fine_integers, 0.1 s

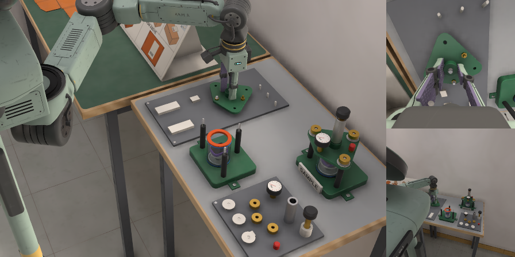R 747 25 37, 0 0 -100, -26 -97 0, 29. Base. Camera 64 -927 1005, 37 62 -69, 86 -50 1
74683,2533,3694,-31137,4113,-23,2857,0,0,0

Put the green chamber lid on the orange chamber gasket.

74658,2489,3945,-31140,4116,-22,1985,4,-1,0
